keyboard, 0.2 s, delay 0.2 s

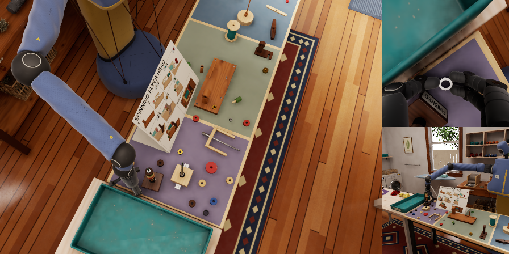R -215 1428 291, 0 100 0, -48 0 87, 19, tips 0 -23 158, 15 17 159, -15 21 160. Base. Camera 1430, 3 93 36, 100 -3 0

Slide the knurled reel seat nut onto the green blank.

> a2 r20 w3 k1 q1 x16
